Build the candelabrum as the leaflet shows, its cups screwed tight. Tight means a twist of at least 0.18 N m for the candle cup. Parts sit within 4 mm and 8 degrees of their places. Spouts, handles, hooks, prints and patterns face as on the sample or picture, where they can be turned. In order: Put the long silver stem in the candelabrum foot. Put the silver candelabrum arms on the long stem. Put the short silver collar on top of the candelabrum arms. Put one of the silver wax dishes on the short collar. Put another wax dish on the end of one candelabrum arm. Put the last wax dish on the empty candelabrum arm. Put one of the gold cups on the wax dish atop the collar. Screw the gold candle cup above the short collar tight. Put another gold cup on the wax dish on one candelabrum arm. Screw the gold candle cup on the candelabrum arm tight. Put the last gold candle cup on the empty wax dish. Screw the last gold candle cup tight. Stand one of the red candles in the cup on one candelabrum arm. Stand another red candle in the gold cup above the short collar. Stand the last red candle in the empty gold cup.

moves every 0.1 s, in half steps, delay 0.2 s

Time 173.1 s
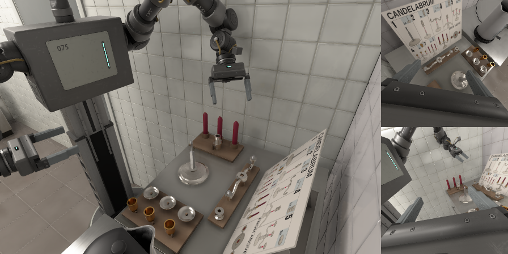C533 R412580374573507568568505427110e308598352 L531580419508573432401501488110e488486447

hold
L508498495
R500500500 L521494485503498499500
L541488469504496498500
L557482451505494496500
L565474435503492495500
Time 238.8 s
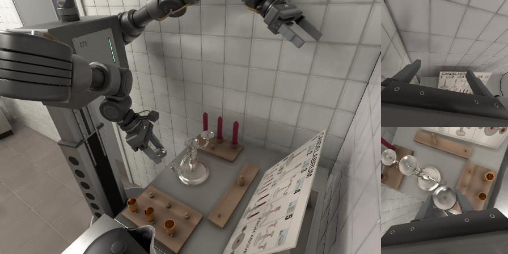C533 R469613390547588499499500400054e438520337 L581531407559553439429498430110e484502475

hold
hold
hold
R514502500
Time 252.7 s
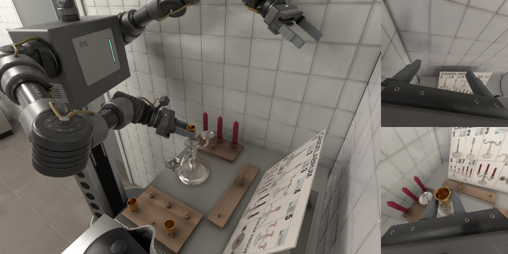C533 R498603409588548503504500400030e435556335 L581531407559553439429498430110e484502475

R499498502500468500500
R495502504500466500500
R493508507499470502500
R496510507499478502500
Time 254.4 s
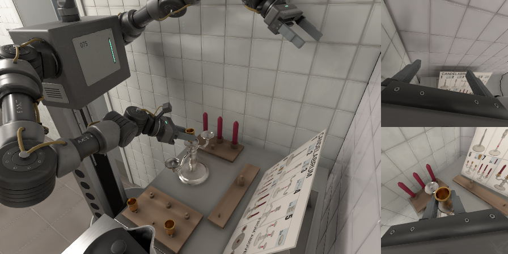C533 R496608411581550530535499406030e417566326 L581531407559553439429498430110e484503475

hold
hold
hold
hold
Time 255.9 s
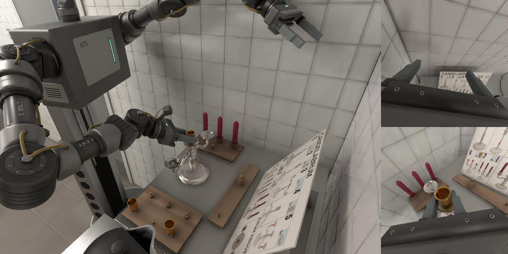C533 R497610411581550530534500406030e416569327 L581531407559553439429498430110e484503475

hold
R497500501
hold
hold
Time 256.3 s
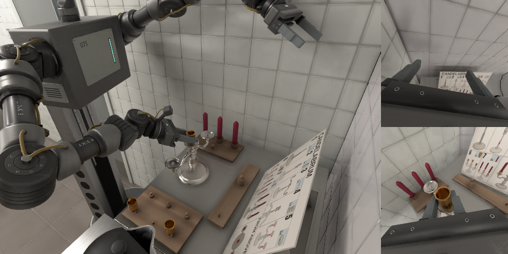C533 R497610411581550530534500406030e416569327 L581531407559553439429498430110e484503475

hold
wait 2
R496500500498500499517
hold
hold
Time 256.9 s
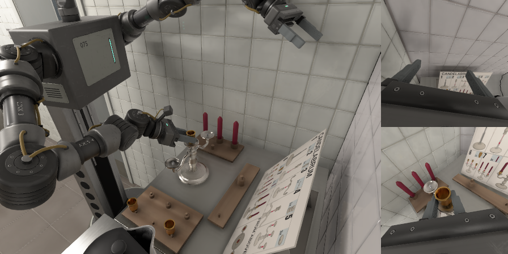C533 R497610411581550530534500406030e416569327 L581531407559553439429498430110e484503475

hold
hold
hold
R502484501
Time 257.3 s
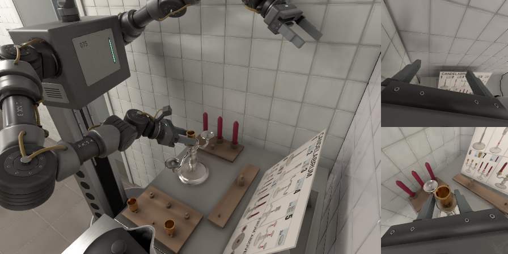C533 R496610411582550529534500406047e416569327 L581531407559553439429498430110e484503475

R501466503499496502500
R500456504497482508500
R497462508492462516500
R494476510485440524500
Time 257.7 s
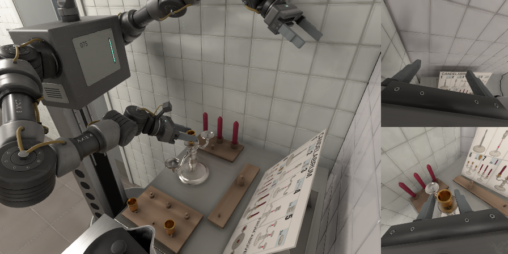C533 R496606411581550531537499407047e417566326 L581531407559553439429498430110e484503475

R489486510477424528500
R486490508472416530500e548404518
R485490505468414527500
R487490501464414522500
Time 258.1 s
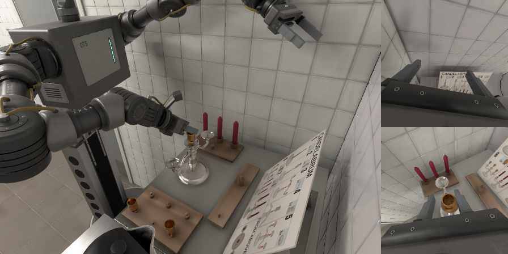C533 R495601413552566554573498431047e422547325 L581531407559553439429498430110e484503475

R488490500462414516500
R491488499460412508500
R492490497458412502500
R496490495460414496500
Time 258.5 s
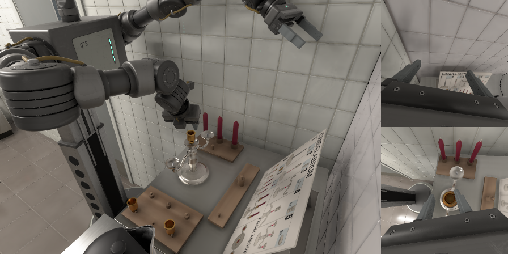C533 R492599413509585552599499485047e437530335 L581531407559553439429498430110e484503475

R500488493461414490500
R504490493466422486500
R506492494471430486500
R506498494478444486500e516456557
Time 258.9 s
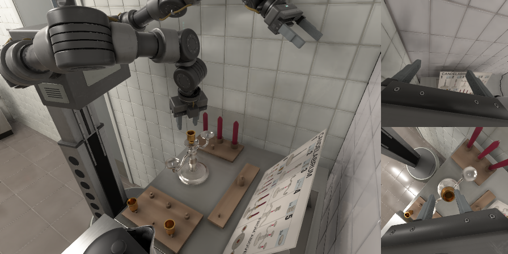C533 R492597411489596526590499544047e451513355 L581531407559553439429498430110e484503475

R508502495482454487500
R508508495486456484500
R507512497487454483500
R504514498490464486500
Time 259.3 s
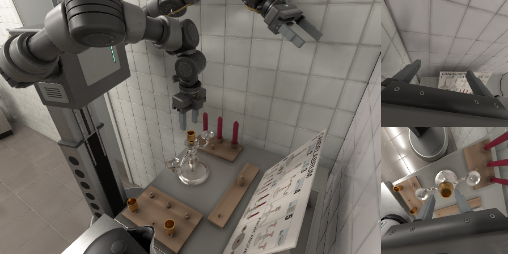C533 R493597410492599507566500575047e454504367 L581531407559553439429498430110e484502475

R501514498495480492500
R500510500
hold
hold
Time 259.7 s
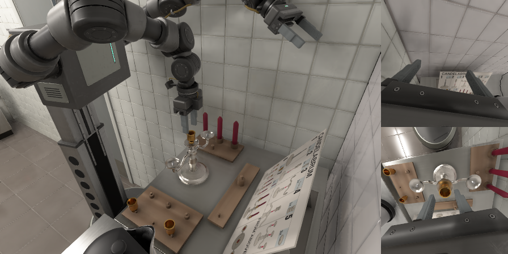C533 R494600410500600500548500588047e455502370 L581531407559553439429498430110e484503475

hold
hold
R499510502
R499524502
R500534500
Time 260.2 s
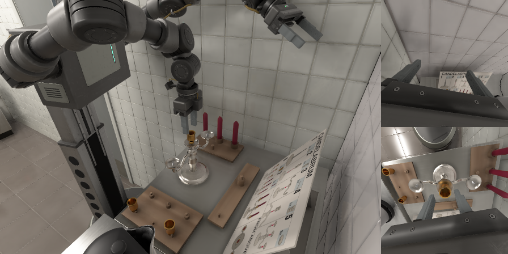C533 R494600410500600501548499588047e455503370 L581531407559553439429498430110e484503475

R501536498498500499500
R500530500
R500520500
R499508502
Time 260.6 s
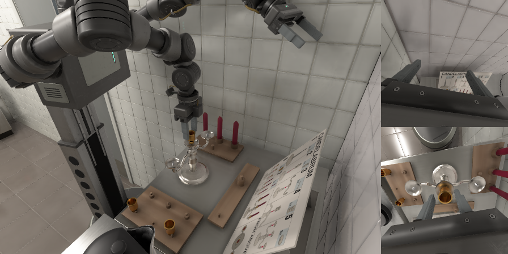C533 R494607410500600500548500588047e457507370 L581531407559553439429498430110e484503475

hold
hold
R500500500
hold
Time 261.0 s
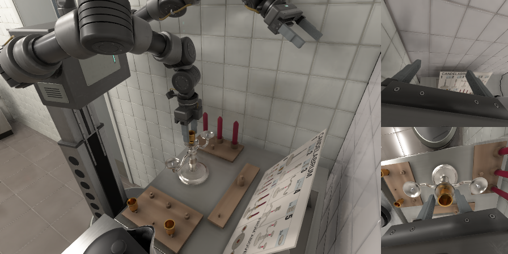C533 R494609410500600500548500588047e458509370 L581531407559553439429498430110e484503475

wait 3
R498500499
hold
hold
R500500500
hold
R500500500500500500460
R500500500500500500460
R500500500500500500460
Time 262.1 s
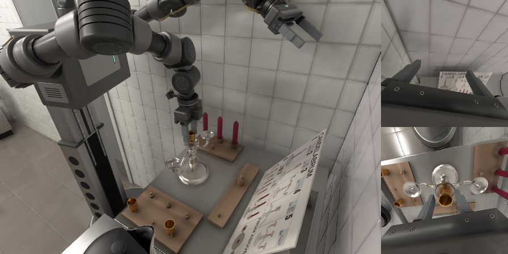C533 R494609410500600500548500588047e457509370 L581531407559553439429498430110e484503475

R500500500500500500460
R499500497500500500467
hold
R499500497500526500500
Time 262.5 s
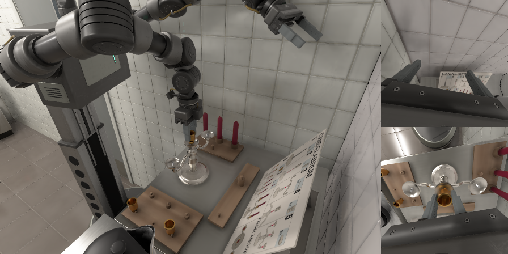C533 R494609410500600500548500588031e458509370 L581531407559553439429498430110e484503475

R499500497500570500500
R498500496500604500500
R498500496500618500500
R498500496500602500500
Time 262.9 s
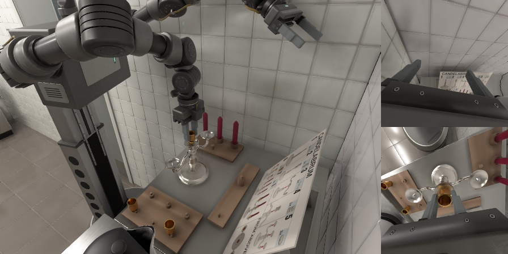C533 R494609410500600500565500576031e458510369 L581531407559553439429498430110e484503475

R498500496500574500500
R498500496500552500500
R496500495500542500500
R496500495500540500500
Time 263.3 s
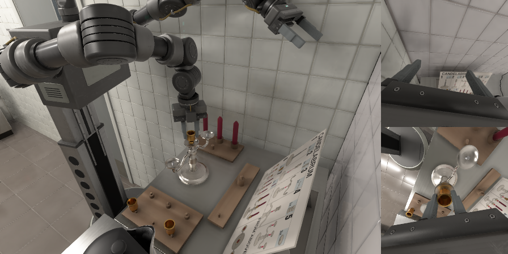C533 R494609410500600500599500514031e458514367 L581531407559553439429498430110e484503475

R496500495500540500500
R496500495500556500500
R496500495500586500500e499506494
R496500495500610500500e498496499
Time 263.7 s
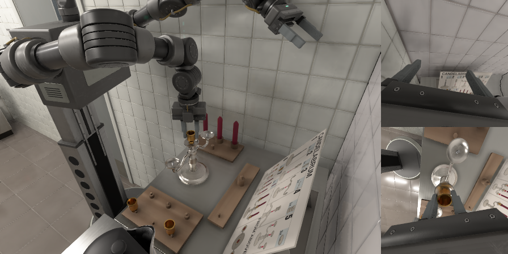C533 R495609410500600500599500485031e458516367 L581531407559553439429498430110e484503475

R495500497500620500500
R495500497500620500500e498496499
R495500497500620500500e498496499
R495500497500620500500
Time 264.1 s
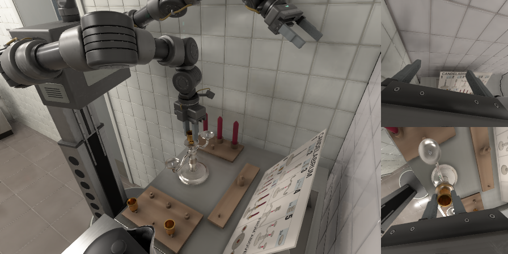C533 R495609410500600500561500421031e458517367 L581531407559553439429498430110e484503475

R494500498500620500500e499500497
R494500498500620500500
R494500498500618500500e498494499
R494500498500618500500e498496499
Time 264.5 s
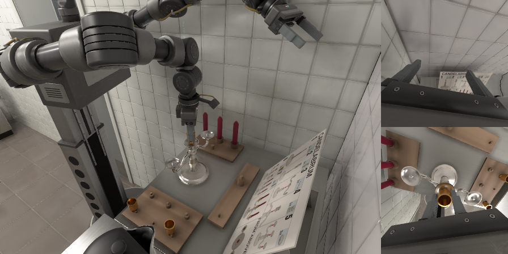C533 R495609410500600500482500402031e458517367 L581531407559553439429498430110e484503475

R494500498500620500500
R493500500500620500500e500500500
R494500501500620500500
R494500501500620500500e500500500
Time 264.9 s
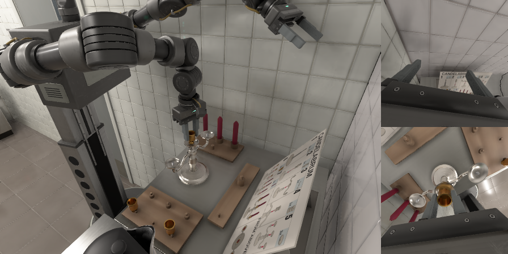C533 R495609410500600500415500447031e458517366 L581531407559553439429498430110e484503475

R496500500500620500500e498496499
R496500500500620500500
R497500501500618500500e499494502
R497500501500620500500
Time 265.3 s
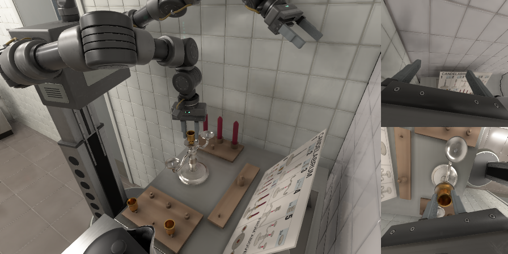C533 R494609410500600500404500528031e458517366 L581531407559553439429498430110e484503475

R497500501500618500500e500500500
R497500501500618500500e500500500
R498500499500620500500
R498500499500594500500
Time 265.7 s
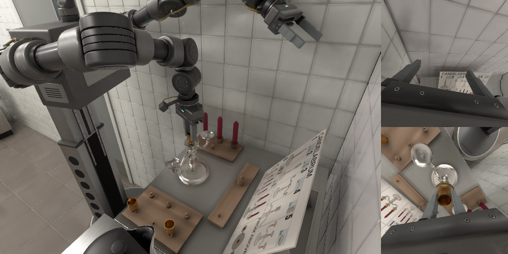C533 R494609410500600500447500585031e458517366 L581531407559553439429498430110e484503475

R498500499500548500500
hold
R498500499500502500500
hold
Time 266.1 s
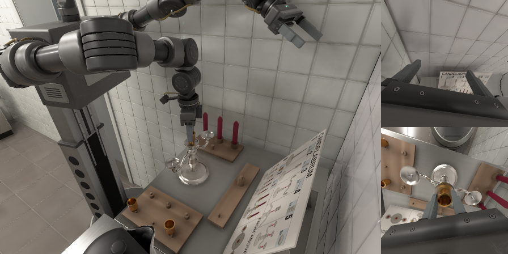C533 R494609410500600500508500600031e458519365 L581531407559553439429498430110e484503475

hold
R498500499500498500510
hold
hold
